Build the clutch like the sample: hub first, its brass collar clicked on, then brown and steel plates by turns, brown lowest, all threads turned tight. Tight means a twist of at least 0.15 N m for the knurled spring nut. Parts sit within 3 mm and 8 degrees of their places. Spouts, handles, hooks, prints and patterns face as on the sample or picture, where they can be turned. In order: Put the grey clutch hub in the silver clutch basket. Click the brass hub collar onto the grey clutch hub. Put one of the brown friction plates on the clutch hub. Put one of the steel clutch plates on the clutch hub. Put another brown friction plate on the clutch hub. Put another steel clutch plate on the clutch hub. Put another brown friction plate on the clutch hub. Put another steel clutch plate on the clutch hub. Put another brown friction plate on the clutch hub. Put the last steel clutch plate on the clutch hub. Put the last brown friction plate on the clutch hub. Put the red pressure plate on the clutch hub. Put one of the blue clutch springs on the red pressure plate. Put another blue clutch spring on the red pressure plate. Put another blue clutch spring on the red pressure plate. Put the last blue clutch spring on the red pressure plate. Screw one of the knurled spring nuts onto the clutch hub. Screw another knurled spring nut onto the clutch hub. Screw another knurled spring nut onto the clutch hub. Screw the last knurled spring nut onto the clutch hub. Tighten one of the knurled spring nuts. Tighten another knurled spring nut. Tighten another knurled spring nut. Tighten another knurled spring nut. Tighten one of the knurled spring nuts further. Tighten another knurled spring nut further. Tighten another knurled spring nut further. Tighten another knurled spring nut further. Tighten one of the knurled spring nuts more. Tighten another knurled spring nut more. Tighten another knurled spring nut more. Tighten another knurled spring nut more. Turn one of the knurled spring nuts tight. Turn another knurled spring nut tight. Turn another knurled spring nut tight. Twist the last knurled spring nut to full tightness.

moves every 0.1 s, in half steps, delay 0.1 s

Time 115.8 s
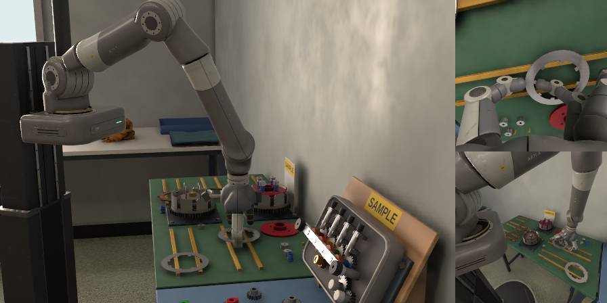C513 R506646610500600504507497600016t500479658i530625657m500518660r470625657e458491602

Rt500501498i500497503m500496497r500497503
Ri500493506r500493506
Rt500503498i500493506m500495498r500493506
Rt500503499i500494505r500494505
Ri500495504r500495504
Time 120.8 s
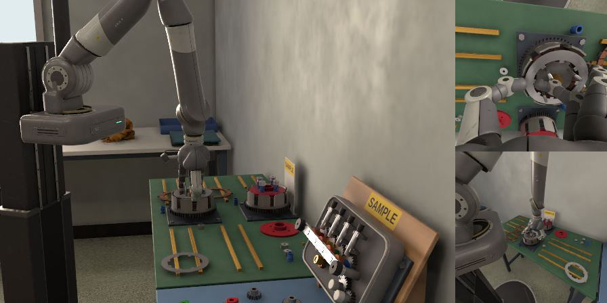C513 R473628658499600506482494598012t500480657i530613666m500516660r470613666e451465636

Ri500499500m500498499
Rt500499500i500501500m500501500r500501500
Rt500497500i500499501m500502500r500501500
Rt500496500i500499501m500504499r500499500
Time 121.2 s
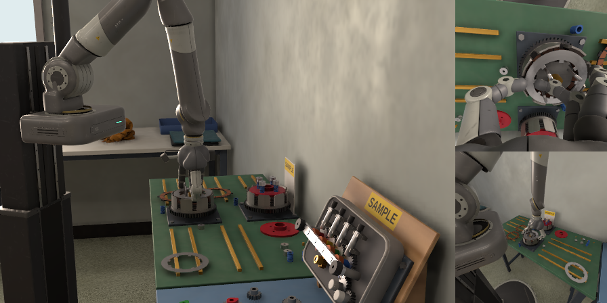C513 R472628658499600506483494598012t500481657i530614666m500516660r470614666e451465636

Rt500496500i500499500m500503499r500502499
Rt500496501i500499501m500503500r500501499
Rr500498501
Ri500498502
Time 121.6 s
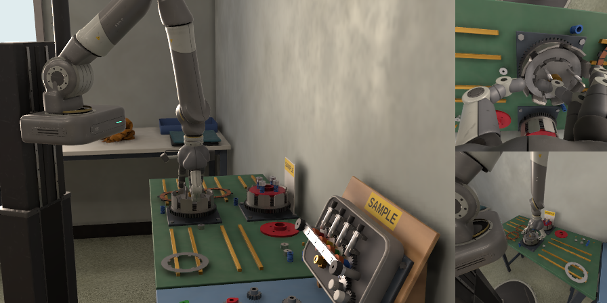C513 R472629658499600505483494598020t500477657i530614665m500520660r470617664e451465637

Rt500498500i500499501
Rt500498500i500498501r500500499
Ri500495503r500501498
Ri500497502r500501498
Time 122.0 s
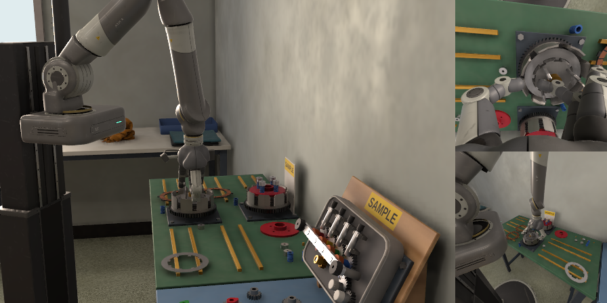C513 R472628658499600506482494598022t500475657i530614666m500521660r470612667e451464636

Ri500499500r500501497
R502492496496500500500
R500480498494500499500r500500497
R498464502492500499500t500502500i500501499m500501500r500502497
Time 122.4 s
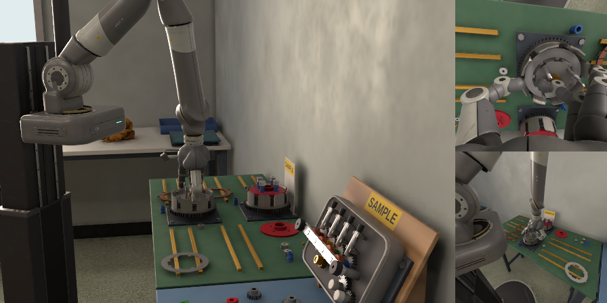C513 R473628658499600505482495598023t500474657i530612667m500521660r470612666e451464636

R498454504492500499500t500497500i500507495m500505500r500507496
R499458506496504498500t500489501i500509493m500514500r500507496
R497466510500508500500t500485507i500509493m500521512r500504498
R494474521500512500500t500478517i500506495m500521516r500503498
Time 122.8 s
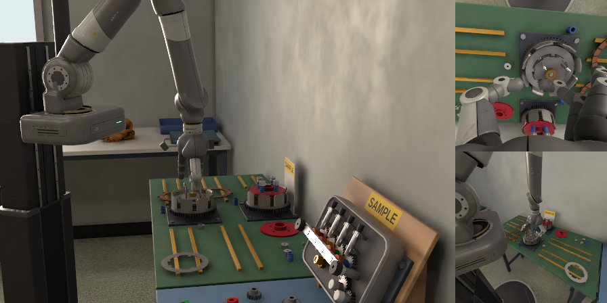C513 R472619659500600501484499599031t500472657i530617663m500526660r470619661e444457639

R490482527500512500500t500474516i500504497m500525514r500504498
R489492533500512500500t500471511m500526507r500504497
R489500533500512502500t500471504i500501499m500527503
R489502533500512502500t500471501m500527500r500501499
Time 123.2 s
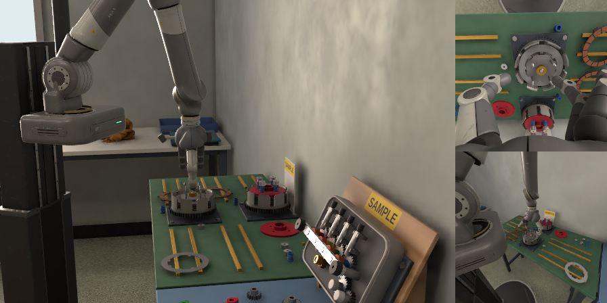C513 R471615664501600501491499600082t500447674i530624657m500553677r470623658e440454643

R489502535500512500500r500501499
R487500535500510500500t500488499
R487500535500510500500t500494499m500503500
R489502533502512500500
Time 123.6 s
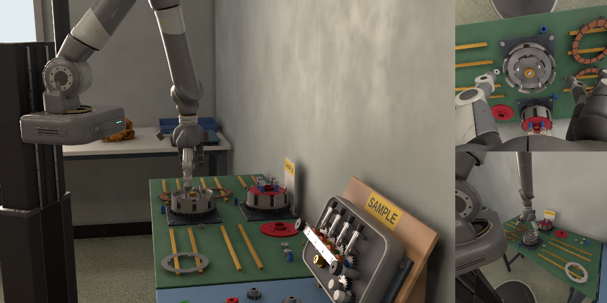C513 R468615672500600500502500600145t500415676i530624657m500584678r470624657e440454649

R489502533502512500500t500499500
R489502533500510500500
R487502535500510500500
R487502535500510500500
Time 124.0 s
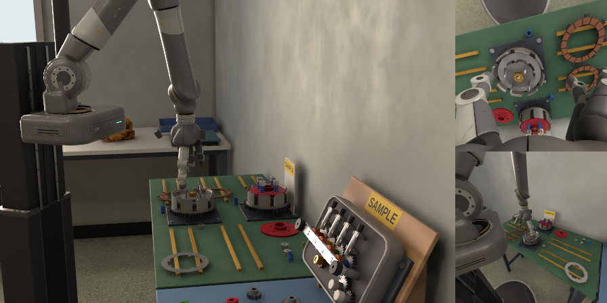C513 R465616680500600501511499599149t500412676i530624657m500585678r470625657e439454656

R489500533500510500500
R489500533500512500500
R489502535500512500500
R489502535500510500500
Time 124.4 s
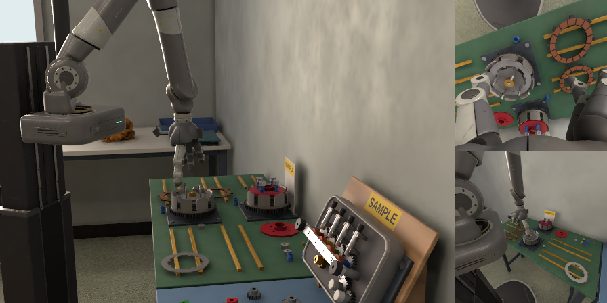C513 R463616687500600500519500598149t500412676i530624657m500585678r470625657e438454663

R489502535502510500500
R489500533502512500500
R489500533500512500500
R487502535500510500500
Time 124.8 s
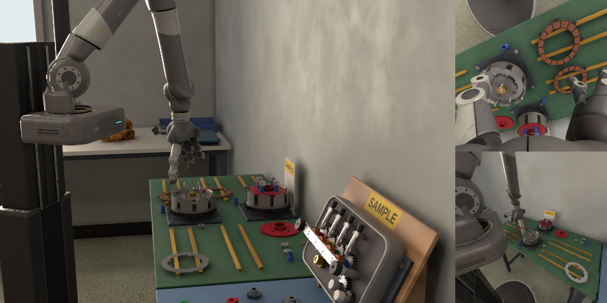C513 R460616695501600501528499596149t500412676i530624657m500585678r470625657e437454669

R487502535500510500500
R487502533500512500500
R489502533500512500500
R489504533500512500500
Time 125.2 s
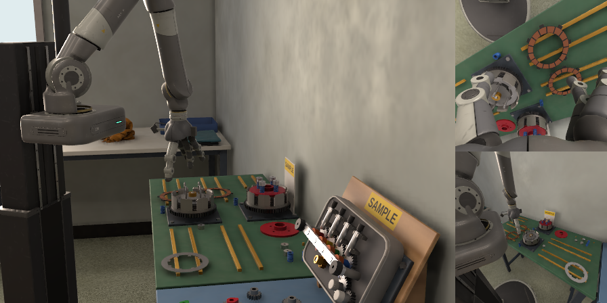C513 R458617702501600500535499594149t500412676i530624657m500585678r470625657e435455675

R489508533502512500500
R489512531502512500500
R490516529500512500500
R492518525500512500500
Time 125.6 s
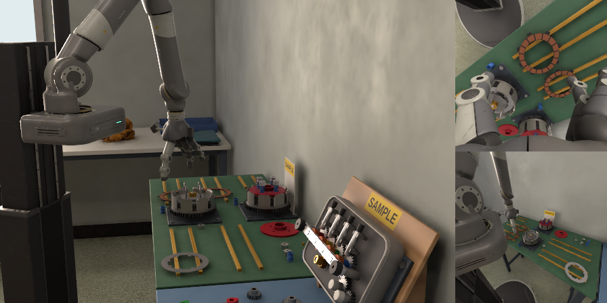C513 R455618709501600501544499590149t500412676i530624657m500585678r470625657e434457681

R494518519500510500500
R495518512500510500500
R497518510500510500500
R497520510502508500500
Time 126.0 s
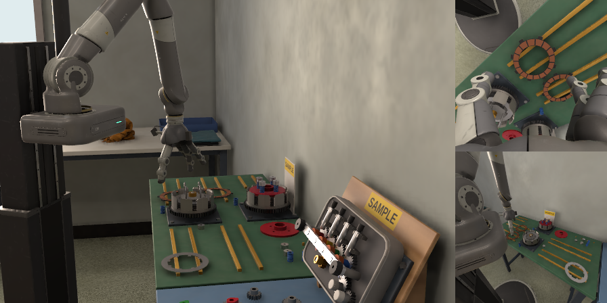C513 R453623715501600500553500585149t500412676i530624657m500585678r470625657e434460688

R497522508502508500500
R497522506500508500500
R496524504500508500500
R498524504500508500500
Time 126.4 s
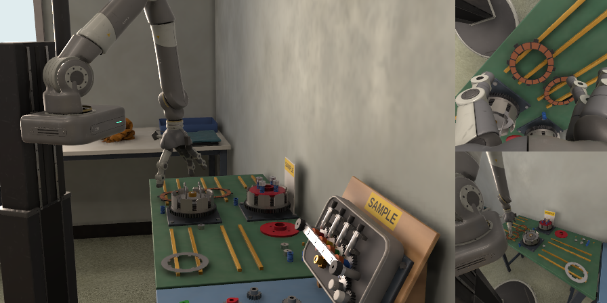C513 R453627717500600500559499581149t500412676i530624657m500585678r470625657e436464692

R498522504500508500500
R500522504500508500500
R498524502500506500500
R498522502500506500500
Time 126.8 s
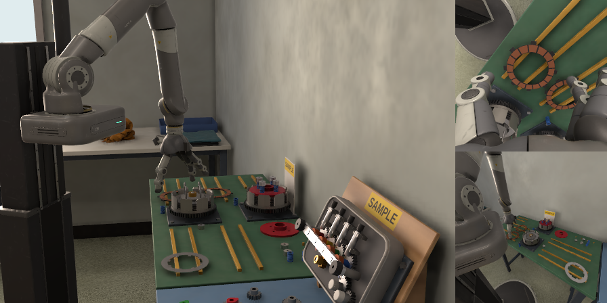C513 R453633718500600500564500577149t500412676i530624657m500585678r470625657e437468697

R498516502502506498500
R500508502
R500502500500500500500
hold
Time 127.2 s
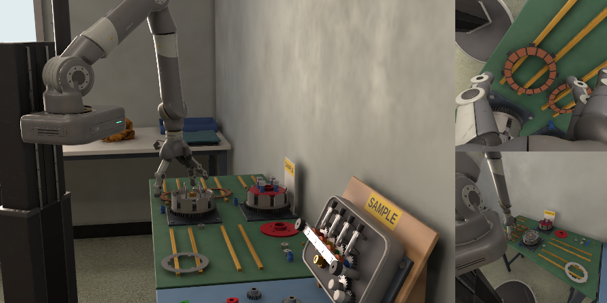C513 R452637718501600501567499575149t500412676i530624657m500585678r470625657e438471700

hold
hold
hold
hold
R500508498
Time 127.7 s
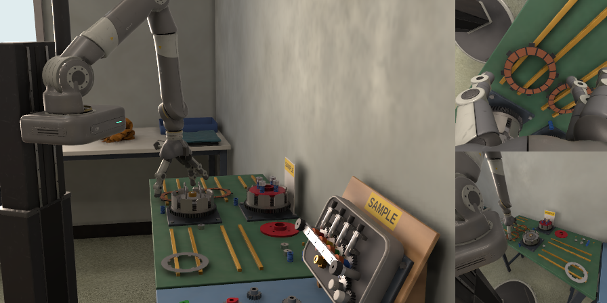C513 R452637718501600501566499575149t500412676i530624657m500585678r470625657e438471699

R500516496
R502522496
R502524498
R500522500
